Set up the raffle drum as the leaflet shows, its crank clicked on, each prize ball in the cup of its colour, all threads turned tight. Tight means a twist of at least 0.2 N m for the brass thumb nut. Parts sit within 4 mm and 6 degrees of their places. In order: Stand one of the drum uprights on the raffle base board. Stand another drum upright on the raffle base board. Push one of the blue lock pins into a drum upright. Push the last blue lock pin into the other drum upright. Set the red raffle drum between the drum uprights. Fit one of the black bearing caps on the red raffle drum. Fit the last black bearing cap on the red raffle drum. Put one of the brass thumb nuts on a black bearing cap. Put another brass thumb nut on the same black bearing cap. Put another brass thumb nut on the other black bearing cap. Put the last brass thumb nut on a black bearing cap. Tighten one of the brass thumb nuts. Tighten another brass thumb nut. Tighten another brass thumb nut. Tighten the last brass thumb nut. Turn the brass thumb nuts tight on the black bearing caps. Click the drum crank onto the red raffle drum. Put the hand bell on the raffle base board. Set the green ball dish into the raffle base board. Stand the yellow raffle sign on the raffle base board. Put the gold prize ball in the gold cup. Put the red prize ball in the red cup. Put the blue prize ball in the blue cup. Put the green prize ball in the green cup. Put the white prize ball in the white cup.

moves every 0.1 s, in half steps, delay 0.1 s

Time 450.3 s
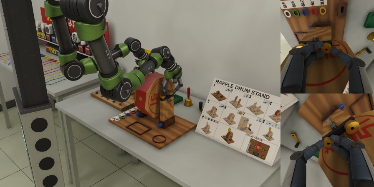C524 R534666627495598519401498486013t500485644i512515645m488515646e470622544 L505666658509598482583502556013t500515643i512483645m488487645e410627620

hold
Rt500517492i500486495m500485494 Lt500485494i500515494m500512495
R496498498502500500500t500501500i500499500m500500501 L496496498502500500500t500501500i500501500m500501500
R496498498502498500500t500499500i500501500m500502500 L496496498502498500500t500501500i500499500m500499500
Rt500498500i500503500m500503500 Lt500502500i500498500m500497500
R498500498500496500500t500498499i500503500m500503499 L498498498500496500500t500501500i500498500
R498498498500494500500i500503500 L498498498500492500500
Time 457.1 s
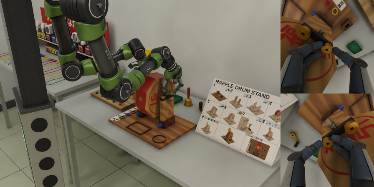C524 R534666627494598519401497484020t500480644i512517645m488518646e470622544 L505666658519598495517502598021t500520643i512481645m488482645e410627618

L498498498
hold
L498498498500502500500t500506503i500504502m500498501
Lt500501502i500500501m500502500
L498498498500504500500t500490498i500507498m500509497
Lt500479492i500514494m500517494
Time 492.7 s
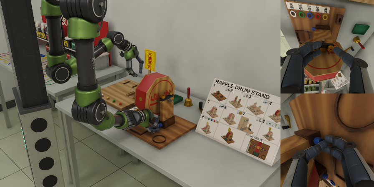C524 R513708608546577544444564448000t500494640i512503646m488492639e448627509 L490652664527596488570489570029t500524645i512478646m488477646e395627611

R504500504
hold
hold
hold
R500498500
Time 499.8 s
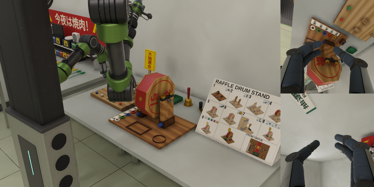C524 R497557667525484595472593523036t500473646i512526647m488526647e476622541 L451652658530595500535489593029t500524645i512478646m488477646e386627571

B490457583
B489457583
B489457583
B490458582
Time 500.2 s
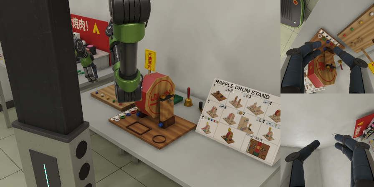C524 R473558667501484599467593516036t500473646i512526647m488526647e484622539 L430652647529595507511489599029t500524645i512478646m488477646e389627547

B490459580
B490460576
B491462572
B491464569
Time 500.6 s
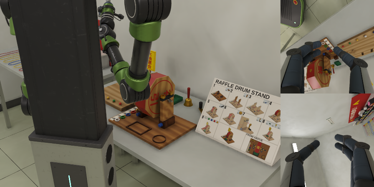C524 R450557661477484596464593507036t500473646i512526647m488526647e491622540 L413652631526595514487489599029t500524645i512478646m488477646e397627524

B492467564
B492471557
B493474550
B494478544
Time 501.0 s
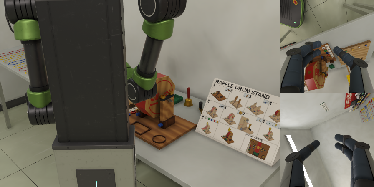C524 R433557653459484590463593500036t500473646i512526647m488526647e496622542 L403652616523596518469489594029t500524645i512478646m488477646e407627508

B495481537
B496486528
B497490520
B498494512
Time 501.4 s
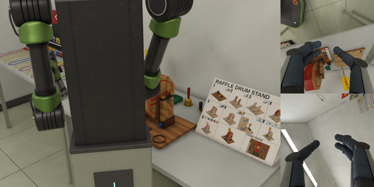C524 R424557646449484585464593496036t500473646i512526647m488526647e499622543 L398652607521596521458489590029t500524645i512478646m488477646e414627500

hold
hold
hold
hold
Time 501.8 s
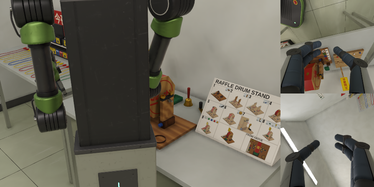C524 R422557645447484584464593495036t500473646i512526647m488526647e500622543 L397652605520596521456489589029t500524645i512478646m488477646e416627498

hold
hold
hold
R502506498e500508502 L502506498e500508502
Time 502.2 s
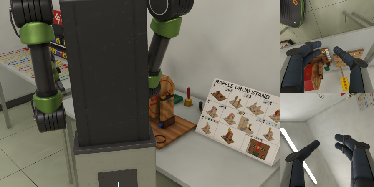C524 R422557645447484584464593495036t500473646i512526647m488526647e500622543 L397652605521596521456489589029t500524645i512478646m488477646e416627498

R502520498e500520502 L502520498e500522502
R502536498e500538502 L502536498e500538502
R502550498e500550500 L502550498e500550500
R502562498e502556498 L502562498e500554500
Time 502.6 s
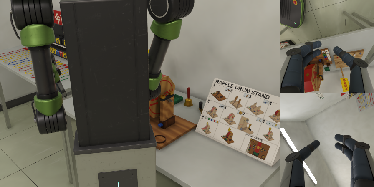C524 R422560645447484584464593495036t500473646i512526647m488526647e500624543 L397655605521596521456489589029t500524645i512478646m488477646e416630498

R502564498e502556498 L502564498e500556498
R504562498e502556498 L502562498e500554500
R504556498e502554500 L502556498e500554500
R504552498e500554500 L502552500e500554502
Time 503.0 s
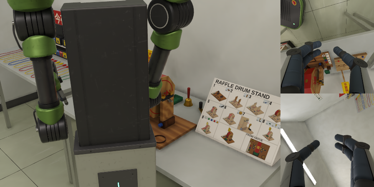C524 R422571645447484584464593495036t500473646i512526647m488526647e500634543 L397666605521596521456490589029t500524645i512478646m488477646e416639498

R502550498e498554502 L502550500e500554502
R502550498e498554502 L500550500e500554502
R502550498e498554502 L500550498e500554502
R502552496e500554500 L500552498e500554502
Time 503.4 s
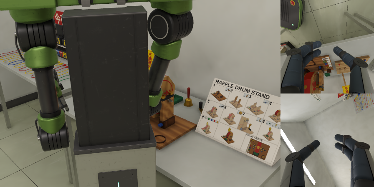C524 R422580645447484584464593495036t500473646i512526647m488526647e500643543 L397675605521596521456489589029t500524645i512478646m488477646e416648498

R502552496e500554500 L502554498e500554500
R502552496e500554500 L502552498e500554502
R502550498e498554502 L502550498e500554502
R502548498e498554502 L502548498e498554502
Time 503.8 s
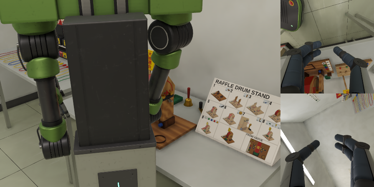C524 R422589645447484584464593495036t500473646i512526647m488526647e500652543 L397684605521596521456489589029t500524645i512478646m488477646e416657498

R502540498e496552504 L502540498e498554506
R502528498e496540504 L502528498e498542506
hold
hold
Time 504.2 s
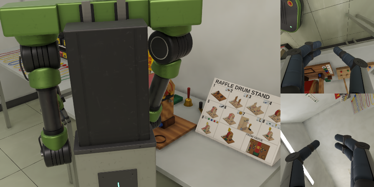C524 R422596645447484584464593495036t500473646i512526647m488526647e500660543 L397691605521596521456489589029t500524645i512478646m488477646e416665498

hold
hold
R524512506494506502500
R545524517488512505500
R574538529483522509500
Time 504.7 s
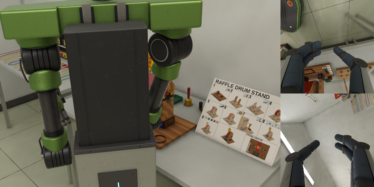C524 R422597645448484584463593495036t500473646i512526647m488526647e500661543 L397691605521596521456489589029t500524645i512478646m488477646e416666498

R593546540477528512500
R603550549473532512500
R608552555469534512500
R608552557467534510500
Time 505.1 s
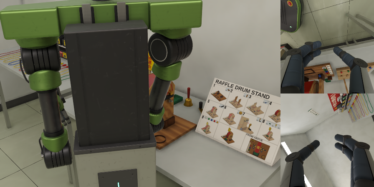C524 R436604652461492592457590490036t500473646i512526647m488526647e503662542 L397691605521596521456489589029t500524645i512478646m488477646e416666498

R610552557467534510500
R608550557465534510500
R608550555465534512500
R608550553465532512500
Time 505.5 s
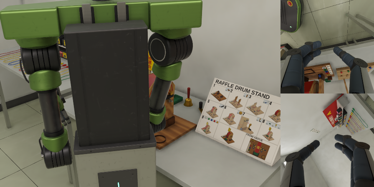C524 R454613662479508597449584482036t500473646i512526647m488526647e505662544 L397692605521596521456489589029t500524645i512478646m488477646e416666498

R608548551465532512500
R607546549463530512500
R609546545463530512500
R609546541463528512500
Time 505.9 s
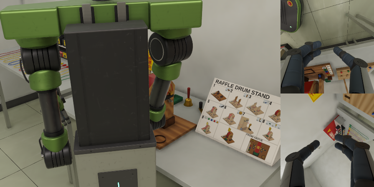C524 R472622672495527596440576475036t500473646i512526647m488526647e505661549 L397692605521596521456489589029t500524645i512478646m488477646e416666498

R611546537463528512500
R612546533461528515500
R614548527461528515500
R616550520461526515500
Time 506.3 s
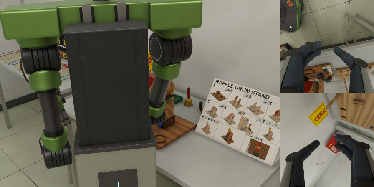C524 R490631679507547588430565470036t500473646i512526647m488526647e506658556 L397692605521596521456489589029t500524645i512478646m488477646e416666498

R617552514461524517500
R619554508461524517500
R620558502461524517500
R620560494461524515500
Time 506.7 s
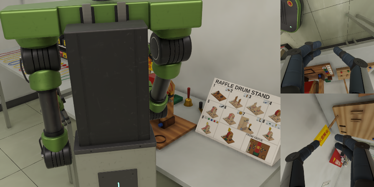C524 R510640682513567573421552468036t500473646i512526647m488526647e510655564 L397692605521596521456489589029t500524645i512478646m488477646e416666498

R619566486461522515500
R617568480461520517500
R615572474463520516500
R612574469465520516500
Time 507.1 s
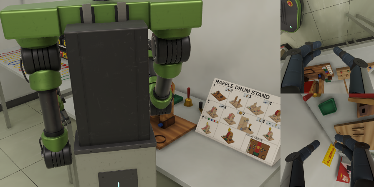C524 R529651680515582555413537468036t500473646i512526647m488526647e516653569 L397692605520596521456489589029t500524645i512478646m488477646e416666498

R608576463465518514500
R605578457467518514500
R601582453467518514500
R599584449469518514500
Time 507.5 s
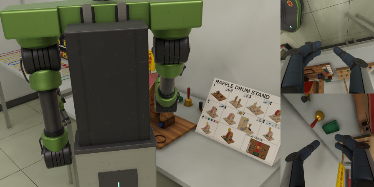C524 R548664675512593535407523472036t500473646i512526647m488526647e524652571 L397692605520596521456489589029t500524645i512478646m488477646e416666498

R597586450471516514500
R593586446473516512500
R591588444475516512500
R587584446477514510500
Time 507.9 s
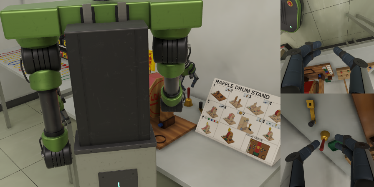C524 R564679667507598518403511478036t500473646i512526647m488526647e531652571 L397692605520596521456489589029t500524645i512478646m488477646e416666498

R581580449481512509500
R571568455485510509500
R562558460486510507500
R548544471490508505500
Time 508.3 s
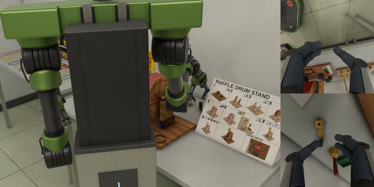C524 R578693658502600505401503485036t500473646i512526647m488526647e537652570 L397691605520596521456489589029t500524645i512478646m488477646e416666498

R535532478
R521518487496502500500
hold
hold
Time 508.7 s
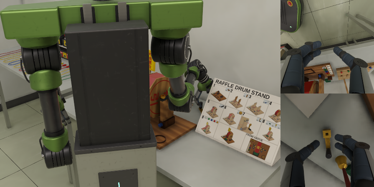C524 R585699654500600500401500488036t500473646i512526647m488526647e540651570 L397691605520596521456489589029t500524645i512478646m488477646e416666498

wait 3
R498498498
R496498498
R494498498
hold
hold
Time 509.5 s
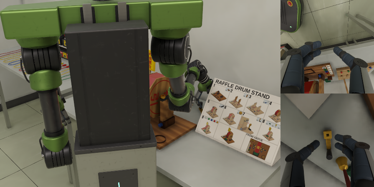C524 R585700654500600500401500488036t500473646i512526647m488526647e540651570 L397691605520596521456489589029t500524645i512478646m488477646e416666498

hold
R500512498
R500526498502502500500
R500542498
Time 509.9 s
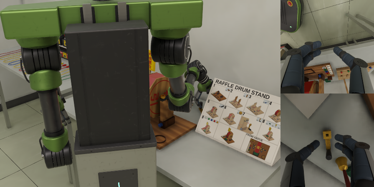C524 R585701654500600500401500488036t500473646i512526647m488526647e540651570 L397691605520596521456489589029t500524645i512478646m488477646e416666498

R498548498
R498548500
R498544500
R500534500500500500500
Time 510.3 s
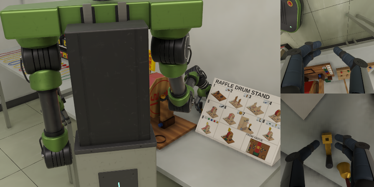C524 R584709654500600500401500489036t500473646i512526647m488526647e539651570 L397691605520596521456489589029t500524645i512478646m488477646e416666498

R500526498
hold
hold
hold
